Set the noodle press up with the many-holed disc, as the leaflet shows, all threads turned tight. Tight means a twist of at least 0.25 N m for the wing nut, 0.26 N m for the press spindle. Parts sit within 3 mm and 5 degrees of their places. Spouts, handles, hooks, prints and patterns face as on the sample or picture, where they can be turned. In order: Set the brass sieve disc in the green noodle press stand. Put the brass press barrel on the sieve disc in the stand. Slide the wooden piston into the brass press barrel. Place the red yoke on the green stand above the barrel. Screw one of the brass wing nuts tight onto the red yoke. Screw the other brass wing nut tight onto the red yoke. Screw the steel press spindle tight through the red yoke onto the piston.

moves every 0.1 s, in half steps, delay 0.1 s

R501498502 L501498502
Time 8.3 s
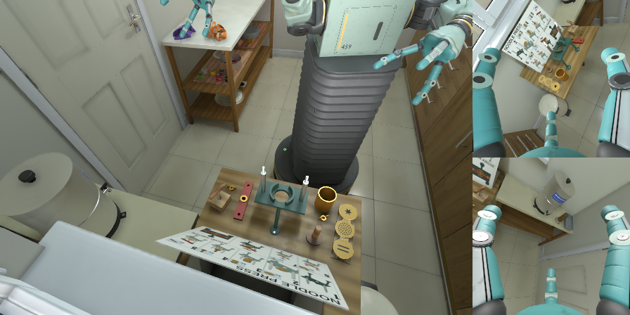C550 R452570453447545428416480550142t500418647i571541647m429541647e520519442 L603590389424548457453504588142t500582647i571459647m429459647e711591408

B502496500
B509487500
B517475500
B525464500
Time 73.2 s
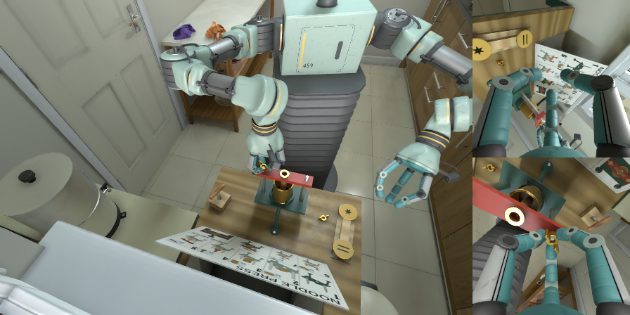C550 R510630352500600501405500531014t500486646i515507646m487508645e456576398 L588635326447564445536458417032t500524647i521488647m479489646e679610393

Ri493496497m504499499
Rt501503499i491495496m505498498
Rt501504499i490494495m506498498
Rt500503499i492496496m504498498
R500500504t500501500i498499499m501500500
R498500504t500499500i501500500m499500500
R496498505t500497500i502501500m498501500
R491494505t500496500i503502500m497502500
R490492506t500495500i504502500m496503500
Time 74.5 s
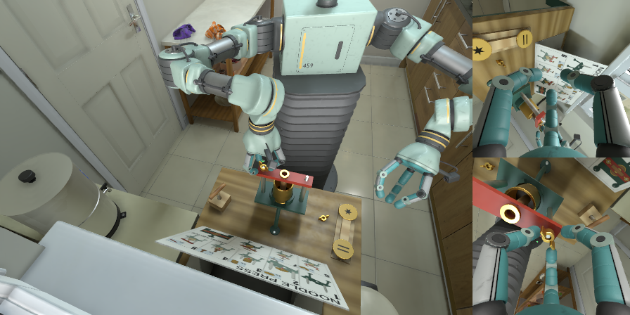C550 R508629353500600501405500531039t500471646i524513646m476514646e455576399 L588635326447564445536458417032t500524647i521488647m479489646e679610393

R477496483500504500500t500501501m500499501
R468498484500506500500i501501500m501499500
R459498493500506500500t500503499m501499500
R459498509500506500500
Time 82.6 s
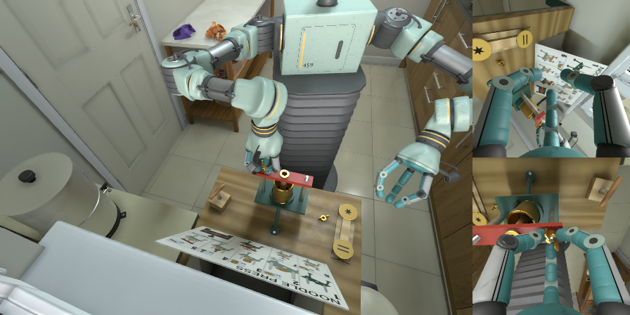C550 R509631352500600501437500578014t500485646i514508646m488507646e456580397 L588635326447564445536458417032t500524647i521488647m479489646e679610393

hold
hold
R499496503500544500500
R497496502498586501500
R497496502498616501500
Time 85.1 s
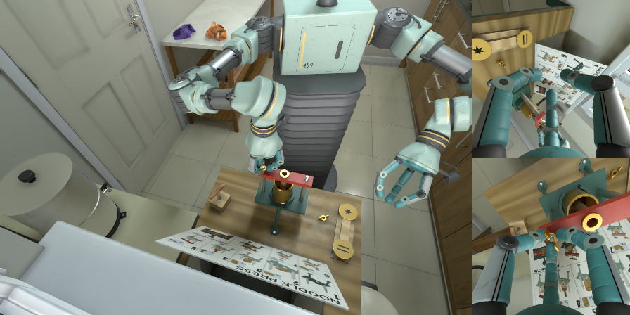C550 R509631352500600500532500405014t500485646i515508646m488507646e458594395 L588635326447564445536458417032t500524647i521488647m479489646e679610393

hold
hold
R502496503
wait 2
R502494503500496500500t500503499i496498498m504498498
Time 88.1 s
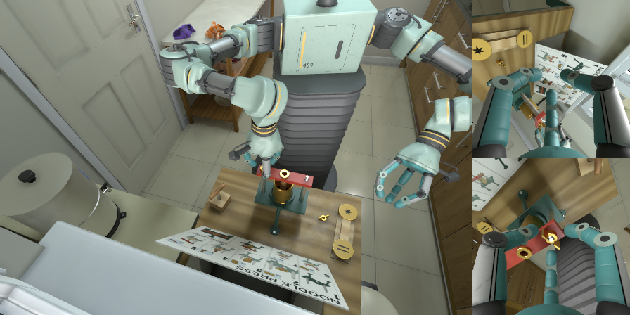C550 R509630352500600500483500598044t500470647i526515646m474515646e456575398 L588635326447564445536458417032t500524647i521488647m479489646e679610393

Rt500512500m510494500
Rt500508500i490494500m510494500
Rt500505500i496498500m504497500
Rt500501500m501500500
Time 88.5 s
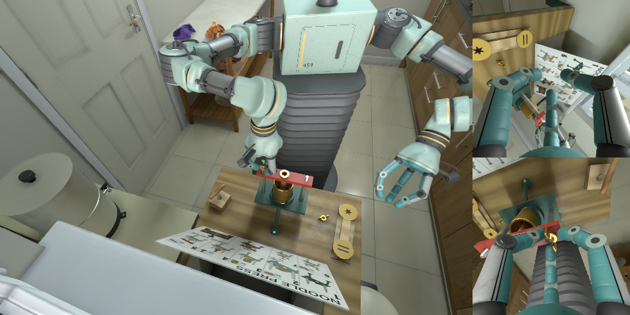C550 R509630352501600500458500591021t500482647i516509647m482510647e456573399 L588635326447564445536458417032t500524647i521488647m479489646e679610393

Rt500505498i496497498m507497497
Rt500507497i493496497m509496496
hold
Rt500507497i493496496m509496496
Rt500508496i491495495m510496495
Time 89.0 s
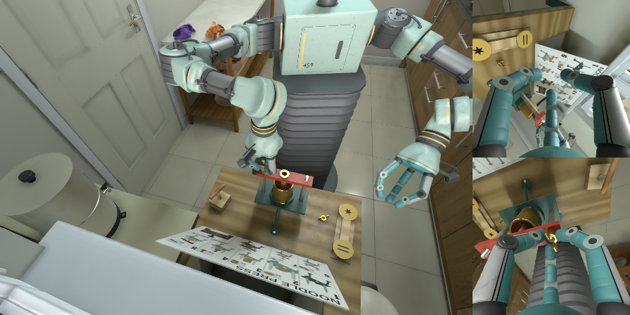C550 R509631352501600500458500591015t500485646i513508646m485507646e456573399 L588635326447564445536458417032t500524647i521488647m479489646e679610393

Ri490494495m510496495
Rt500509496
Rt500510496i489493494m512495495
R499496503500506500500t500509496i490493494m511496495
R499496503500540500500t500510495i488492493m512495494
R499496503500578500500t500511494i487492492m513495493
R499498503500602500500t500510495i489494494m510496495
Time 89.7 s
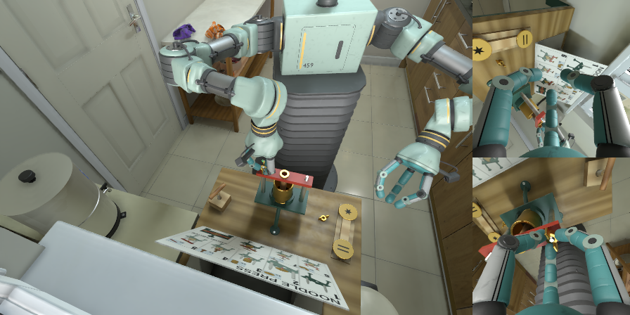C550 R509631352500600500472500596013t500486646i513507645m487507646e456574399 L588635326447564445536458417032t500524647i521488647m479489646e679610393

R499496503500610500500t500507497i491495496m508497497
R500496504500612500500m508497496e504528491
R500498504500614500500t500508496i490495495
R498498504500612500500t500508496m506497497
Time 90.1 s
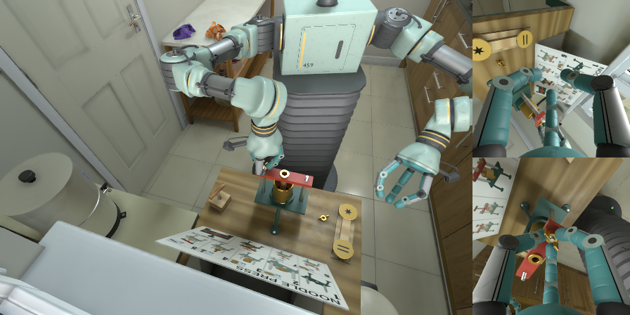C550 R509630352500600500540500592014t500485646i514507646m487507646e456577398 L588635326447564445536458417032t500524647i521488647m479489646e679610393

R498498504500612500500m506496497
R500498504500612500500t500509496i488495494m507495496
R500498504500614500500t500510495i487494493m509495495
R500498504500614500500i487495493m507494495
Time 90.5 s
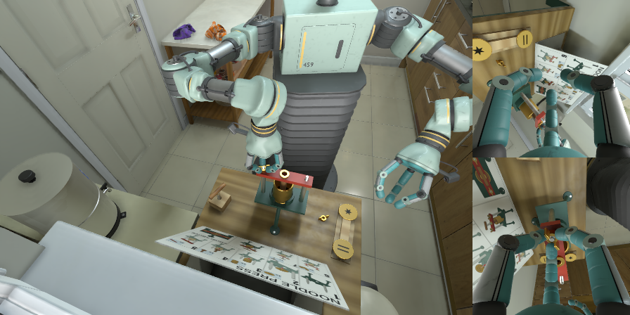C550 R509631351500600499590500543014t500485646i515506646m489508645e456582397 L588635326447564445536458417032t500524647i521488647m479489646e679609393

R500498507502610499500i487495494m508494495
R501498506500476500500t500509495
hold
R502498508t500504498i490499497m499501501
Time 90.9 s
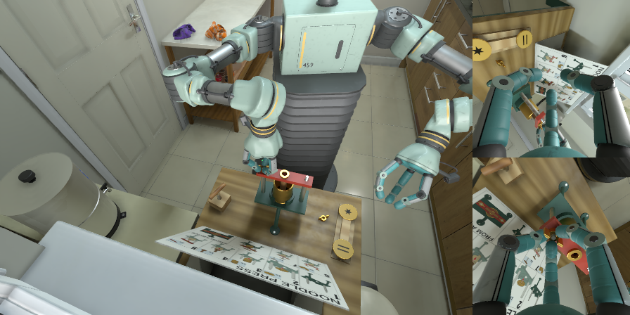C550 R509630351501600499599499512011t500486646i518506646m492504643e456585397 L588635326447564445536458417032t500524647i521488647m479489646e680609393

hold
Rt500505498i492497497m504502500
R500500504501506502500m504502499
R500500504503528501500i492496496
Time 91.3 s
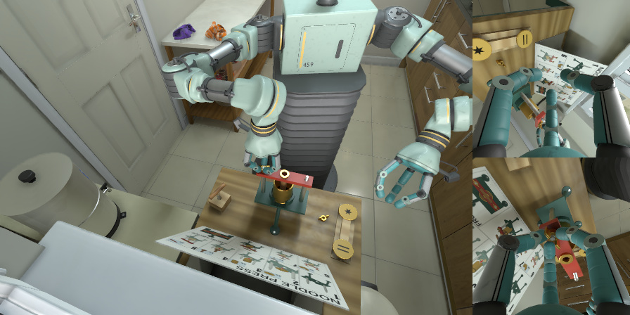C550 R509630351500600499596500527012t500486646i516507647m490503643e456583397 L588635326447564445536458417032t500524647i521488647m479489646e679609393

R501502506503550501500
R501504506503564501500i490496495m503500499
R501504509503570501500t500504498i491498497m500501501
R501504511502572499500
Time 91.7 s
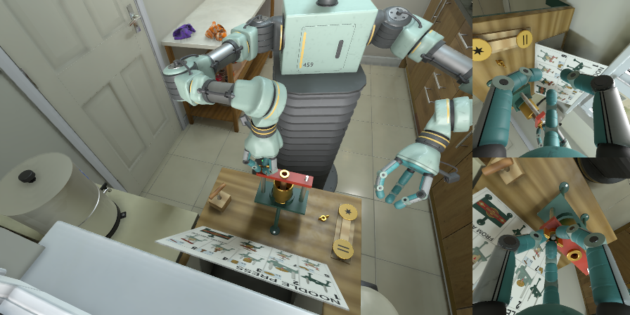C550 R509630351500600499600500496012t500486646i519506647m492504642e456584397 L588635326447564445536458417032t500524647i521488647m479489646e679609393

R503504514502566499500t500504498i488499496m500500501
R504504516502552499500t500505498i486498495m501499499
R507504517503536501500i483498494m503498498
R509502516503528501500t500506498m503498498
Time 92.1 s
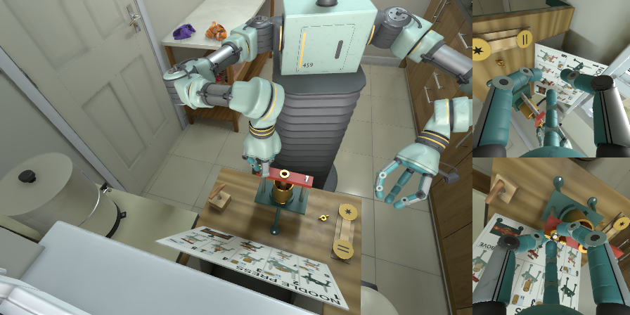C550 R508631350500600499592499460013t500488645i522505647m492504643e456587397 L588635326447564445536458417032t500524647i521488647m479489646e680609393

R503496505500496500500t500506497i480497493m504498498
Rt500507496i479496492
Rt500507496i478496491m504498498
Rt500507496i477494490m504498497
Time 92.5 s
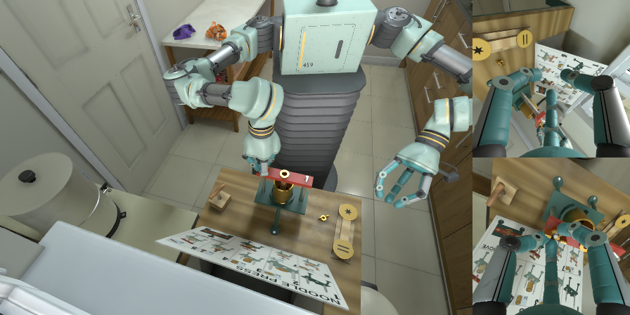C550 R508630350500600499591499459010t500489645i522505647m495503641e456587397 L588635326447564445536458417032t500524647i521488647m479489646e680609393

hold
R506498506500496500500t500506497i479495492m503499499
R507498508499468503500i480496492m502499499
R509500511499436503500t500505497
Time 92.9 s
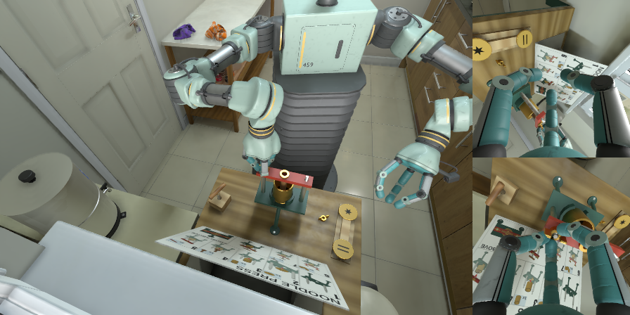C550 R508630350501600499592499461009t500489645i522505647m495503641e456587397 L588635326447564445536458417032t500524647i521488647m479489646e680609393

R511502515501416502500i481496493m502500499
R511502515501414502500t500505497i484495494m503501499
R510502513501440502500i487494494m506502498
R506500510501468502500t500505497i492494496m505501498
